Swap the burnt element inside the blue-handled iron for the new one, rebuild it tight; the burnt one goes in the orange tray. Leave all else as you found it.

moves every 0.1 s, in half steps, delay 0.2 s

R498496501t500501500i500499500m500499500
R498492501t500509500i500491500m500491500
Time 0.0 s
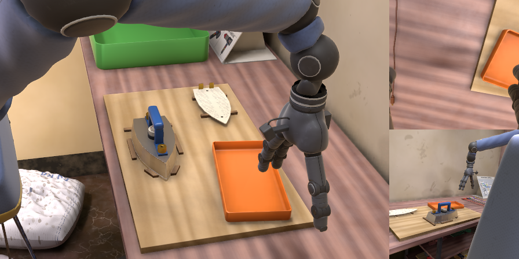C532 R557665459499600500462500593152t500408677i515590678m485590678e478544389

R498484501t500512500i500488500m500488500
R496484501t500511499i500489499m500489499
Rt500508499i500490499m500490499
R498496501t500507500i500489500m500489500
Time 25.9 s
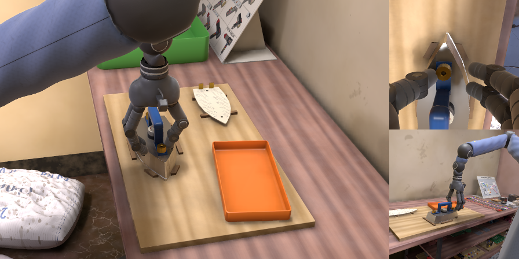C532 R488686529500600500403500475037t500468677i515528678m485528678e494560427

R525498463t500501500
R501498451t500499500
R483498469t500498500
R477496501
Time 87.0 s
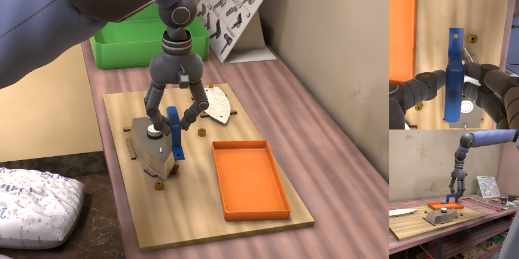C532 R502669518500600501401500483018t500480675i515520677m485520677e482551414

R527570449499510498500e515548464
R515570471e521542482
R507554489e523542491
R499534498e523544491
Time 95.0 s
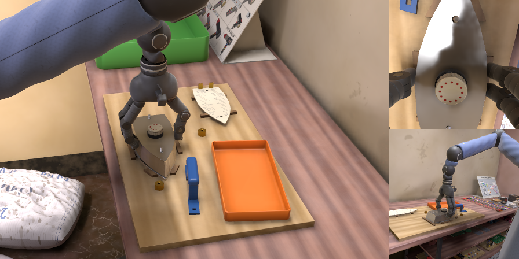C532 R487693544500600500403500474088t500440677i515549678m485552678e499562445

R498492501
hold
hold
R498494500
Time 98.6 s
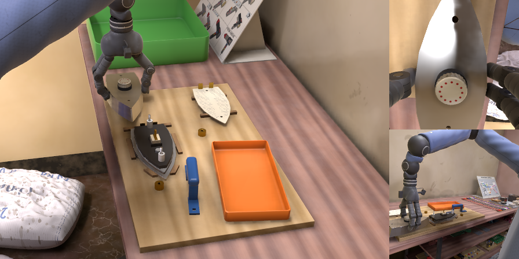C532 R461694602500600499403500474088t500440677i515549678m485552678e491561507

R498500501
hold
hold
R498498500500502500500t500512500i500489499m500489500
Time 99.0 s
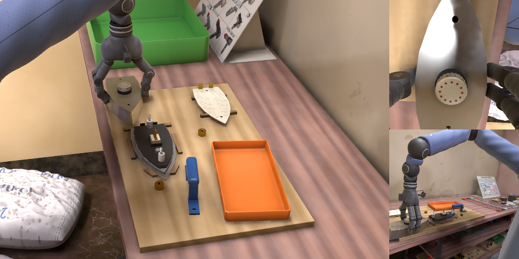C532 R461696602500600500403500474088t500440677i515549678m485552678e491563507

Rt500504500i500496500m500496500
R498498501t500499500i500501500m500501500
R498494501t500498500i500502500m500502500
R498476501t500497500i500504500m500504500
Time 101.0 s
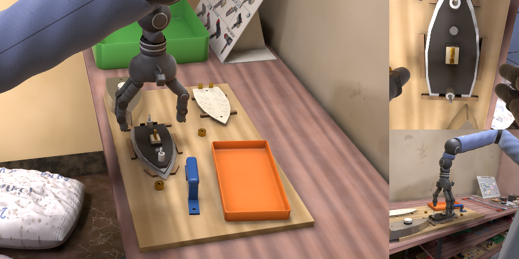C532 R486684548498600500403498475120t500428677i515570678m485570678e496557448

hold
hold
hold
hold
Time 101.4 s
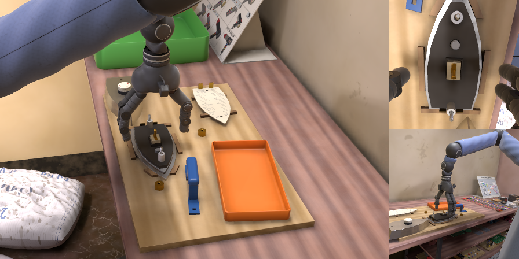C532 R487688546498600500403498475120t500428677i515570678m485570678e497560445

R500512502t500505500i500497500m500496500
R499526504t500511500i500490500m500489500
R497532503t500505500i500498500m500498500
R498528501500498500500t500500499i500499500m500499500
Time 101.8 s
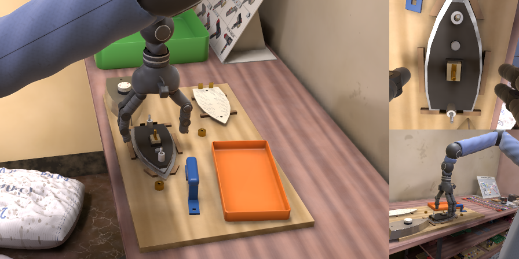C532 R487691546498600499403498475112t500432677i515567678m485566678e498561446

R498522501t500499500i500496500m500496500
R498516501500500500500t500501500i500496500m500496500
R496508501t500504500i500496500m500496500
Rt500505500i500497500m500498500
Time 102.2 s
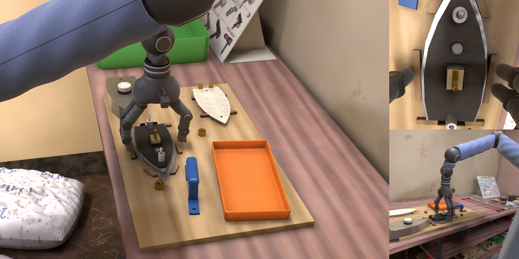C532 R487696546498600499403498474106t500434677i515563678m485562678e500565447

Rt500501500i500499500
Rt500506500i500494500m500494500
Rt500505500m500495500
Rt500511500i500489500m500488500
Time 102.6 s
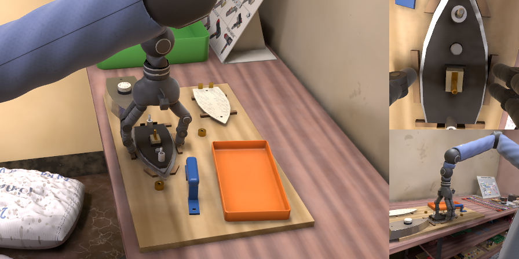C532 R487697546498600499403498475100t500438677i515560678m485560678e501565447

Rt500509500i500488500m500488500
Rt500507500i500489500m500489500
Rt500494500i500500499m500501500
Rt500503499i500496499m500495499
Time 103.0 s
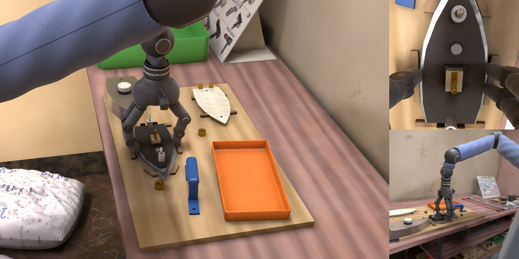C532 R487697546498600499403498475082t500445677i515549678m485551679e501565447

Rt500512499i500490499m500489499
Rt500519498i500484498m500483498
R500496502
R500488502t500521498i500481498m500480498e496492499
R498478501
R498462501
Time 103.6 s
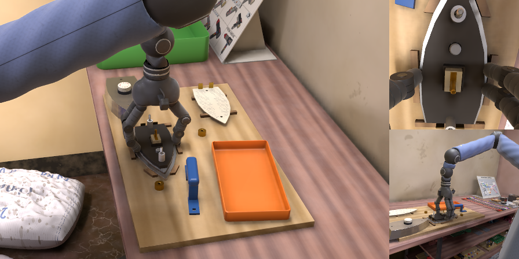C532 R487697546498600499403498475080t500446676i515548678m485550678e500564447

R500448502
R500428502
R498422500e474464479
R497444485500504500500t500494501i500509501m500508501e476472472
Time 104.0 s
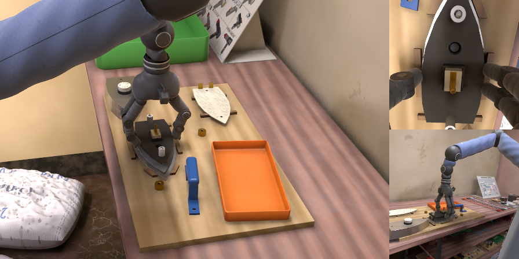C532 R487691546498600499403498475078t500447677i515547678m485549678e499561446

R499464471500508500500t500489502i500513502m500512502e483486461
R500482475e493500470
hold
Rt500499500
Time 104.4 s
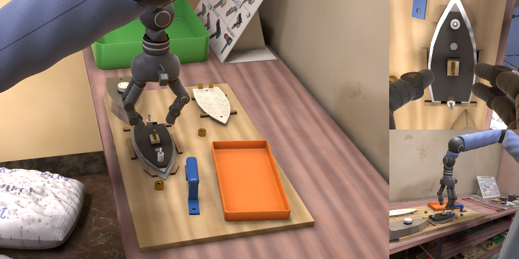C532 R487679542498600500402498478061t500457676i515541678m485541678e493555438

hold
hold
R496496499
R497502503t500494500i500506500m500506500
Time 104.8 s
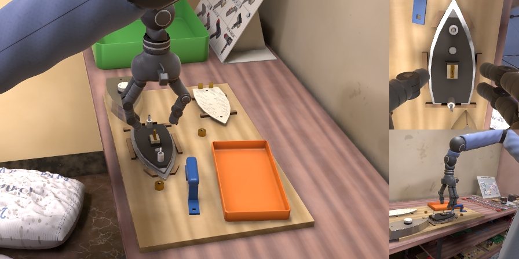C532 R487679542498600500402498478066t500455677i515543678m485543678e493555439

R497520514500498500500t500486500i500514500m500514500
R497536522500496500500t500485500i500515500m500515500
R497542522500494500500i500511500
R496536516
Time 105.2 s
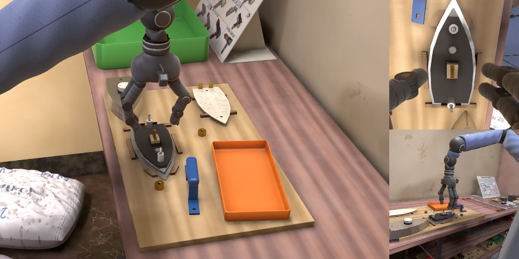C532 R487680542498600500403498478077t500449677i515549678m485549678e494556440

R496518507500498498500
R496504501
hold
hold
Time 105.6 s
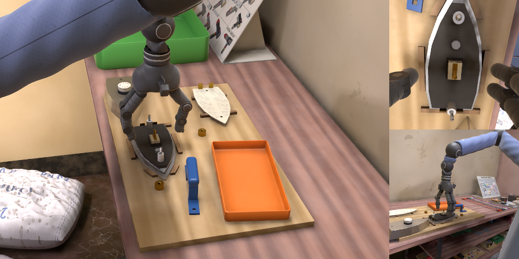C532 R487688546498600499403498475097t500439677i515559678m485559678e497560445

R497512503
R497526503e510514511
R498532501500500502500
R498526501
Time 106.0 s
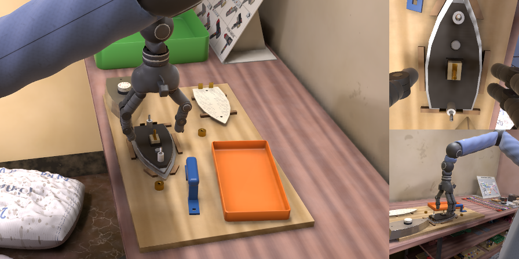C532 R487689546498600500403498475097t500439677i515559678m485559678e498560445

R498522501
R498516501
R496508501
R496502501
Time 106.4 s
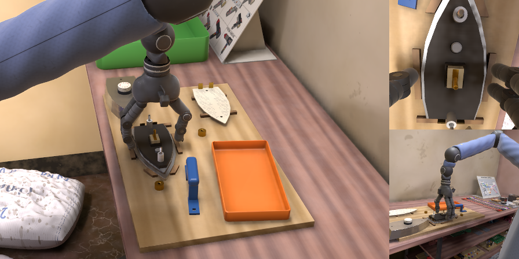C532 R487695546497600500403497475097t500439677i515559678m485559678e500564447

R498498501
hold
hold
hold
Rt500510500i500492500m500492500
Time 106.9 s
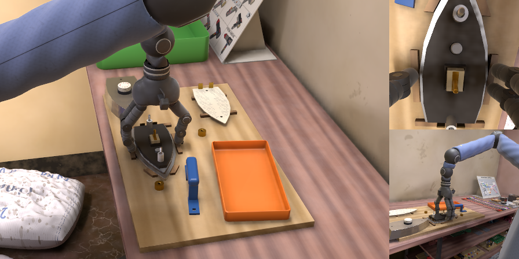C532 R487697546497600500403497475097t500439677i515559678m485559678e501565447

Rt500513500i500488500m500489500
Rt500512500i500488500m500489500
Rt500499500i500501500m500500499
Rt500507499i500497499m500494499
Rt500517498i500489499m500487499
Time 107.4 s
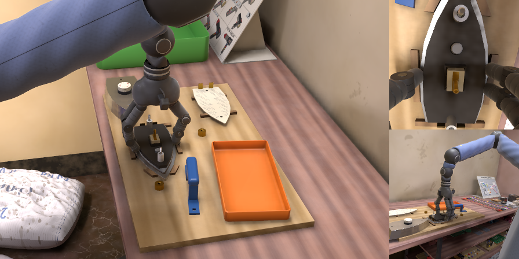C532 R487697546497600500403497475084t500446677i515552678m485553678e501565447

Rt500524496i500483498m500482498
Rt500523497
R498494501t500525496i500481498m500479498
R498490501
R498484501
R496476501
R496472501
R498474501
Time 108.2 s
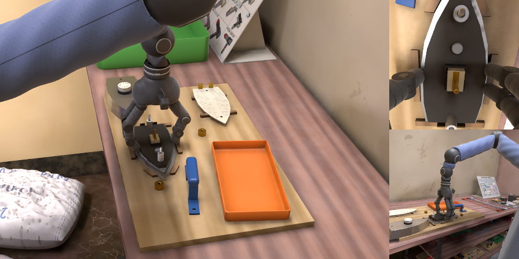C532 R487696546497600500403497475079t500449676i515550678m485552678e500564447

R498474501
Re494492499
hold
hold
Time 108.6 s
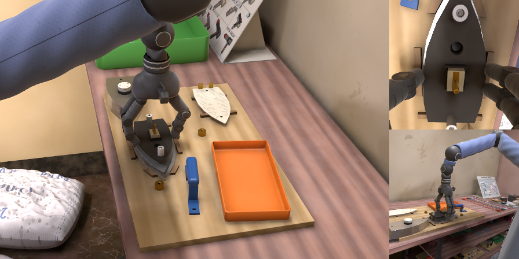C532 R487691546497600500403497475079t500449676i515550678m485552678e499562446

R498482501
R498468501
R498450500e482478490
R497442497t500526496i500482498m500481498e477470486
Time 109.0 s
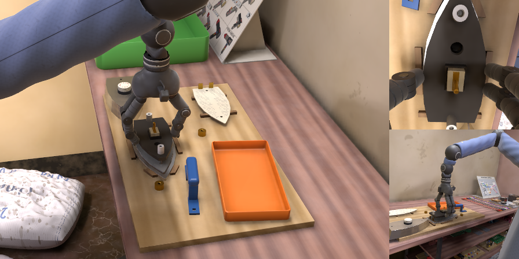C532 R487690546497600500403497475079t500449676i515550678m485552678e498561445

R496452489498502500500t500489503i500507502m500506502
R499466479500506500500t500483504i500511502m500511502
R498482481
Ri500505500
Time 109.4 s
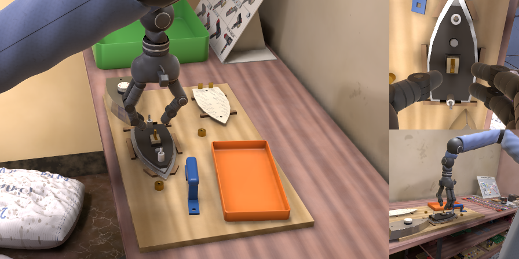C532 R487680544498600499403498476048t500466675i515536677m485536677e494555441

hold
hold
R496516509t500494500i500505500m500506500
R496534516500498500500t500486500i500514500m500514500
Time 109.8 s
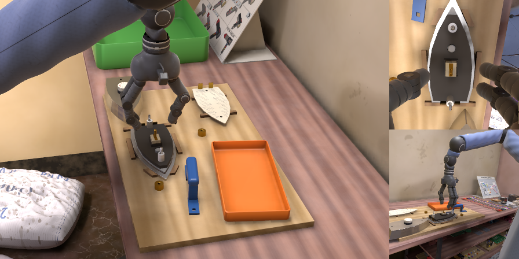C532 R487679542497600500403497477065t500455677i515544678m485543678e493555439

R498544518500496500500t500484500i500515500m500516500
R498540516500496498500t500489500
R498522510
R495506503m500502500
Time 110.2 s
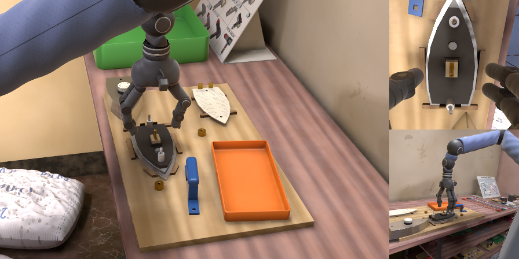C532 R487686545497600500403497475092t500442677i515556678m485557678e497560444

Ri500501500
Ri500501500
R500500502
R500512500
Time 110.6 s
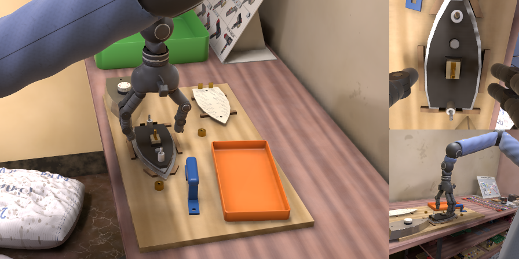C532 R487688546498600500403498475098t500439677i515559678m485560678e498560445

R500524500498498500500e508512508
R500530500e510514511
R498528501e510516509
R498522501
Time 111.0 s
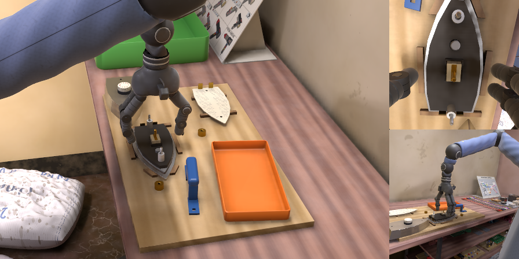C532 R487691546498600500403498474098t500439677i515559678m485560678e498561446

R498516501
R498508501
R496502501500500500500
hold
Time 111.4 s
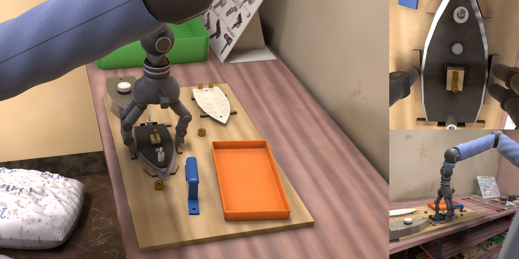C532 R487696546498600499403498474098t500439677i515559678m485560678e500564448

hold
Rt500504500i500496500m500496500
Rt500512500i500488500m500488500
Ri500488500
Ri500488500m500488500
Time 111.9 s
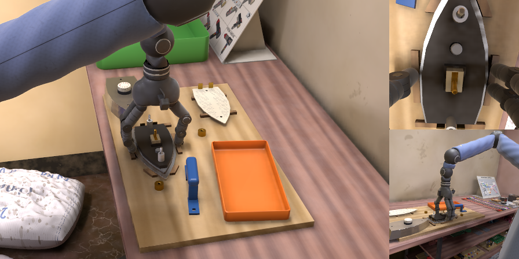C532 R487697546498600499403498474090t500443677i515556678m485556678e500564448

Rt500496500i500501500m500499500
Rt500500499i500499500m500498500
Rt500505500i500497500m500496500
Ri500495500m500494500
Rt500509499i500491499m500490499
R498494501t500508499
Rt500508499m500490499
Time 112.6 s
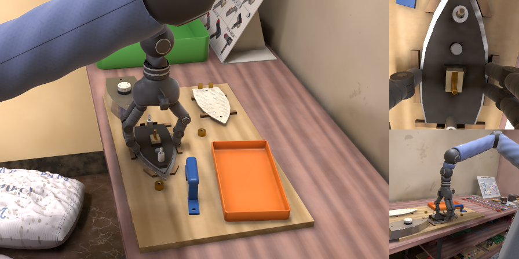C532 R487697546498600499403498474081t500446677i515549678m485551678e500564448

R500492502
R500490502
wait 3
Rt500516499i500486499m500485499
Rt500526496i500479497m500477497
R500490502t500528495i500477496m500475496
R498486501t500529495i500476496m500474496
R498480501
R498478501
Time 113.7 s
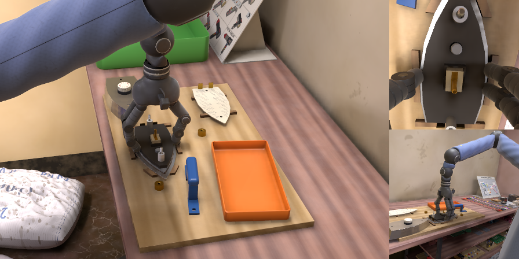C532 R487696546498600499403498474079t500448677i515549678m485551678e500564448

R500480502
R500480502
R498476501
R498476501
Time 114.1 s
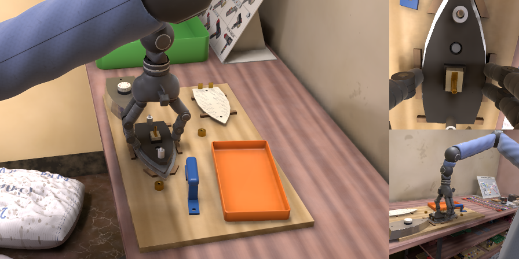C532 R487694546498600499403498474079t500448677i515548678m485550678e499563447

R500478502
R500482500
R498482500
R498482501
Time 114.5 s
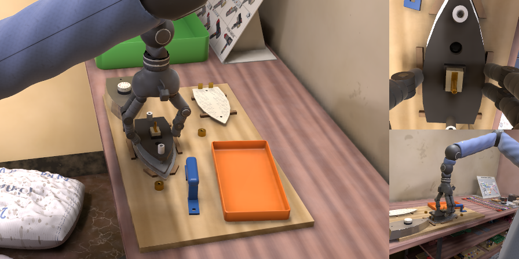C532 R487691546498600499403498474079t500448677i515549678m485550678e498561446

R500480502
R500480502e495492495
R498480501e495492495
R498480501e495494495
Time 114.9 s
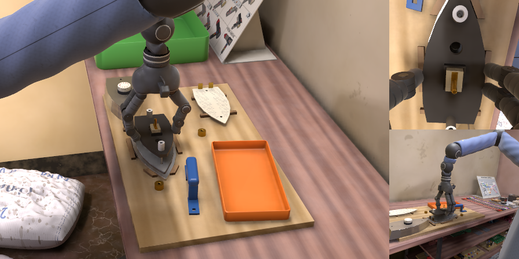C532 R487689546498600499403498474079t500448677i515548678m485550678e498560446

R500480502e495496495
R498480501e495496495
R498480501e497496495
R498482501e497496493
